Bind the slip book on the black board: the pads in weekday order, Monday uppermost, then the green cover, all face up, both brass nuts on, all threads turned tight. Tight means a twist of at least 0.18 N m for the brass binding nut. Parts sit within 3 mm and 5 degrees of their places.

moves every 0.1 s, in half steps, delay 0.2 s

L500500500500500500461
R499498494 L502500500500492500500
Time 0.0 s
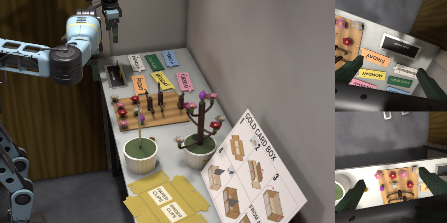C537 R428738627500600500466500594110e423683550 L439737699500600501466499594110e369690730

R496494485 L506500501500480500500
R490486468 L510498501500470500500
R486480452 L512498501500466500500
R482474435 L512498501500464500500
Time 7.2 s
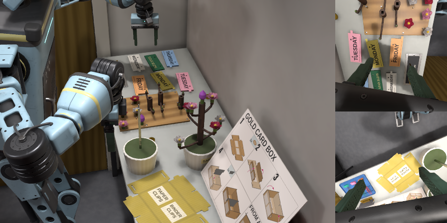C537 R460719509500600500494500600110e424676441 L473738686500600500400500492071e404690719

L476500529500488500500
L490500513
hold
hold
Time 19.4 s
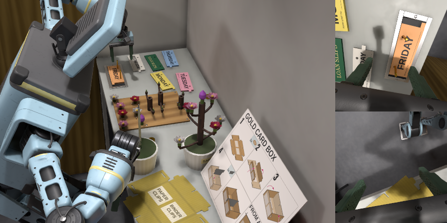C537 R458780508480598499494500600110e436738440 L449778719500600500403500477074e378692716

L582500553
L573502547500502500500
L565502544
L561504544e570642501
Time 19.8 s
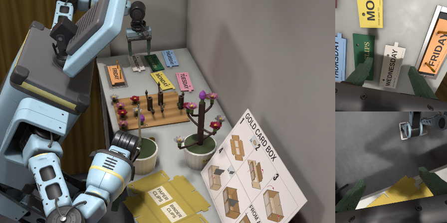C537 R458780508480598499494500600110e436738440 L468778731500600500402500479074e392710724

L561504544e582614486
L571500545
L581510548502502500500
L582524551
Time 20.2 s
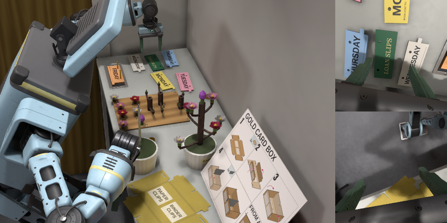C537 R458780508480598499494500600110e436738440 L481778741500600499402500480074e407738724

L571544543
L552552535504502499500
L531542524
L516526514
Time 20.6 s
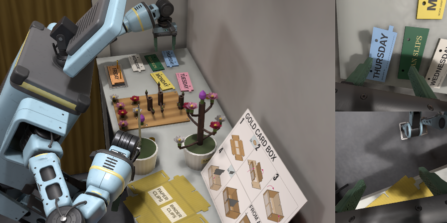C537 R458780508480598499494500600110e436738440 L498784750500600498402499481074e430745717

L507510507
hold
L502498502
hold
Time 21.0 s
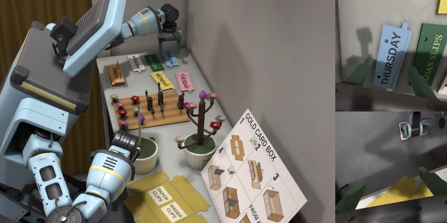C537 R458780508480598499494500600110e436738440 L502790752500600499402500482074e436746713

hold
L502506500
L502514502
L502524502
L502528500
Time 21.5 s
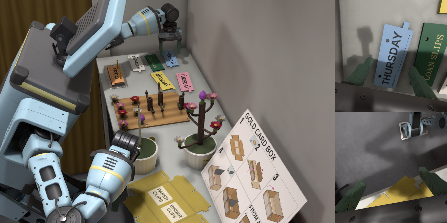C537 R458780508480598499494500600110e436738440 L502790753500600500402500482074e436746713

L502526498
L502518500
L500508502
hold
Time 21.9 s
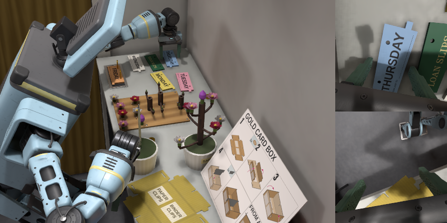C537 R458780508480598499494500600110e436738440 L503796753500600500402500482074e437748713

hold
L500500500500500500478
hold
hold
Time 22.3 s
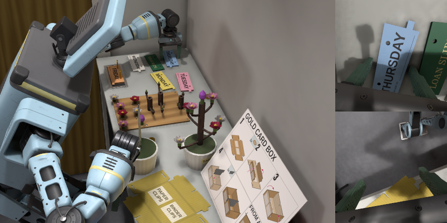C537 R458780508480598499494500600110e436738440 L503797753500600500402500482074e437748712

hold
hold
hold
L500492500500500500494
L498480498
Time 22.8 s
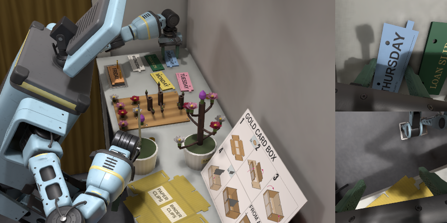C537 R458780508480598499494500600110e436738440 L503797753500600500402500482057e437748712

L487464492
L465450477
L444440465
L429440455500498500500e402478542
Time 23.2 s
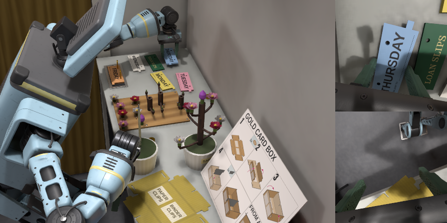C537 R458780508480598499494500600110e436738440 L501791752501600500402501482057e435747714

L422448450
L422460448498498502500
L424472448e396398527
L426486448
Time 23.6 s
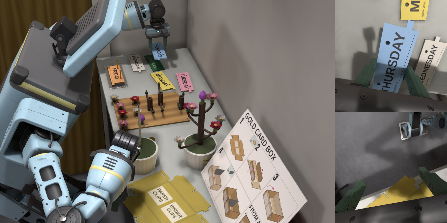C537 R458780508480598499494500600110e436738440 L485780743501600501402501481057e415743722

L424494450498498500500
L420500446498498500500e424366480
L410500442498496500500e425390470
L405500442498496500500e424406462
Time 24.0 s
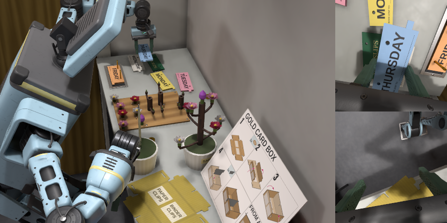C537 R458780508480598499494500600110e436738440 L469777732500600501402500480057e394718725

L405500442498496500500
L410504444
L418508447
L440516462500498500500
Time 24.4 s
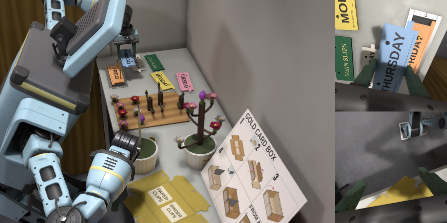C537 R458780508480598499494500600110e436738440 L449778720500600501403501478057e379696718

L464520479
L485516492
hold
hold
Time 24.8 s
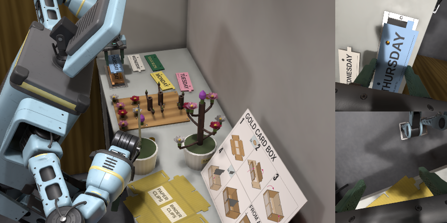C537 R458780508480598499494500600110e436738440 L438781713501600501403501477057e370689711

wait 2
L502504502
L502508502
L502510502
L500510500
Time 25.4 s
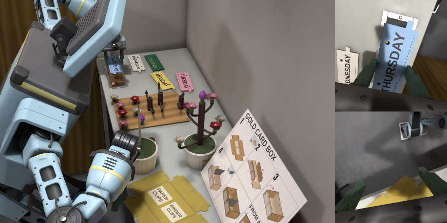C537 R458780508480598499494500600110e436738440 L438782713500600501403500477057e370689712

L500512500
L500512500
L500510502
L500510500
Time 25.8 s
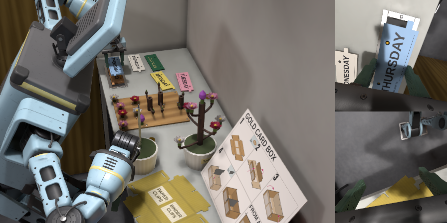C537 R458780508480598499494500600110e436738440 L438784713500600500403501477057e371690712

L500510500
L500512500
L500512500
L500510500
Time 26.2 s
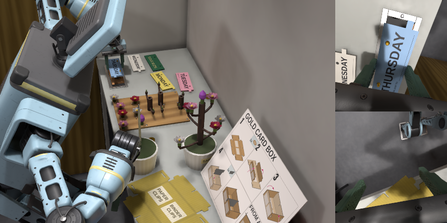C537 R458780508480598499494500600110e436738440 L438787713500600500403501477057e372691713

L500510500
L500510500
L500510500
L500510500
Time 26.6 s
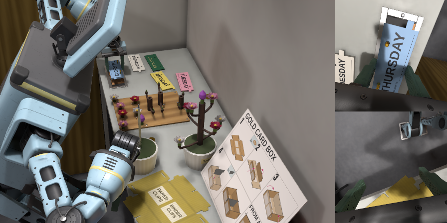C537 R458780508480598499494500600110e436738440 L438789713500600500403500477057e373691714

L500512500
L500512500
L500510500
L500510500
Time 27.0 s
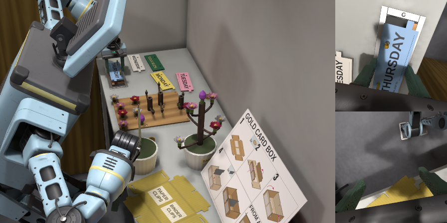C537 R458780508480598499494500600110e436738440 L438791713500600501403501477057e374692715

L500510500
L500508500
L500504500
L500500500
